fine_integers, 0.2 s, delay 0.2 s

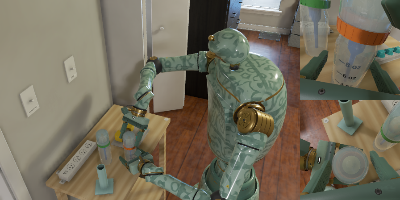R 545 47 162, 39 40 -83, 74 -68 2, 76. L 548 37 57, 46 -85 -25, -88 -47 0, 84. Base. Camera 534 994 1066, -8 -80 -59, -99 11 -3
54507,4668,16183,-25673,-11355,-8008,7644,54783,3746,5699,17911,-10759,13855,8445,0,0,0

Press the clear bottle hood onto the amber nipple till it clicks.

54382,4473,22175,-25674,-11359,-8006,7644,52131,8714,7987,17914,-10760,13855,8445,5,10,1
